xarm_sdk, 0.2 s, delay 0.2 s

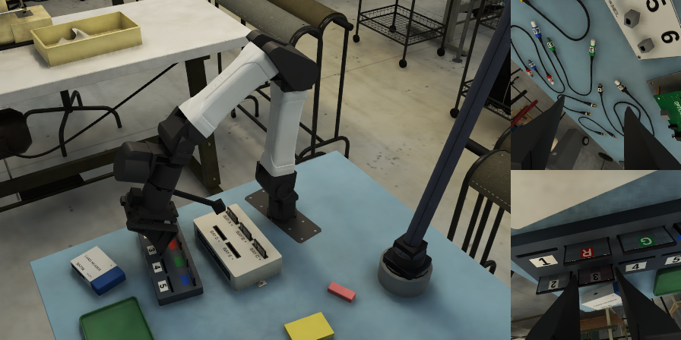R 341 -361 42, 40 -13 -91, 31 95 0, 47. L 339 312 137, 48 -7 -87, -47 82 -33, 75. Camera 682 386 817, -50 -63 -60, -78 63 -1
right.set_servo_cartesian([341.0, -361.0, 41.8, 179.8, 25.0, 161.9])
right.set_gripper_position(533)
left.set_servo_cartesian([338.6, 312.3, 136.9, -159.3, 21.0, -142.1])
left.set_gripper_position(850)

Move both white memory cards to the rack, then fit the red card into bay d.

right.set_servo_cartesian([341.2, -361.0, 44.3, 179.8, 24.9, 161.9])
left.set_servo_cartesian([338.5, 312.4, 136.8, -159.3, 21.0, -142.1])
